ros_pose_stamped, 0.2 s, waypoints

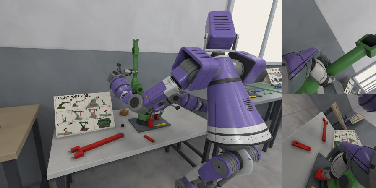R 390 159 134, 39 -2 -92, 17 98 5, 33, tips 15 23 125, 24 71 125, 6 71 125, -10 40 66. L 557 267 458, 0 -100 1, -100 0 -2, 28, tips 15 -24 124, 23 -67 125, 6 -67 125, -10 -43 55. Base. Camera -475 710 614, 86 -42 -29, -43 -90 4
right_pose: {position: {x: 0.3895, y: 0.1585, z: 0.1338}, orientation: {x: 0.090, y: 0.975, z: 0.008, w: 0.201}}
right_gripper: {position: 0.0334}
right_thumb: {thumb_x: 0.0149, thumb_y: 0.0229, thumb_z: 0.1247}
right_index: {index_x: 0.0235, index_y: 0.0714, index_z: 0.1254}
right_middle: {middle_x: 0.0061, middle_y: 0.0712, middle_z: 0.1249}
right_ring: {ring_x: -0.0099, ring_y: 0.0398, ring_z: 0.0657}
left_pose: {position: {x: 0.5567, y: 0.2667, z: 0.4578}, orientation: {x: 0.492, y: -0.501, z: 0.508, w: 0.499}}
left_gripper: {position: 0.0283}
left_thumb: {thumb_x: 0.0153, thumb_y: -0.0238, thumb_z: 0.1245}
left_index: {index_x: 0.0231, index_y: -0.0672, index_z: 0.1252}
left_middle: {middle_x: 0.0057, middle_y: -0.0670, middle_z: 0.1254}
left_ring: {ring_x: -0.0099, ring_y: -0.0428, ring_z: 0.0554}
base: {forward: 0.0000, left: 0.0000, turn_left: 0.000}

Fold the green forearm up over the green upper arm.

right_pose: {position: {x: 0.3895, y: 0.1597, z: 0.1339}, orientation: {x: 0.090, y: 0.975, z: 0.008, w: 0.201}}
right_gripper: {position: 0.0337}
right_thumb: {thumb_x: 0.0150, thumb_y: 0.0230, thumb_z: 0.1248}
right_index: {index_x: 0.0234, index_y: 0.0720, index_z: 0.1255}
right_ring: {ring_x: -0.0099, ring_y: 0.0398, ring_z: 0.0658}
left_pose: {position: {x: 0.5566, y: 0.2717, z: 0.4538}, orientation: {x: 0.493, y: -0.500, z: 0.507, w: 0.500}}
left_gripper: {position: 0.0143}
left_thumb: {thumb_x: 0.0163, thumb_y: -0.0338, thumb_z: 0.1220}
left_index: {index_x: 0.0226, index_y: -0.0612, index_z: 0.1237}
left_middle: {middle_x: 0.0057, middle_y: -0.0615, middle_z: 0.1239}
left_ring: {ring_x: -0.0099, ring_y: -0.0420, ring_z: 0.0559}
base: {forward: 0.0002, left: 0.0000, turn_left: 0.000}
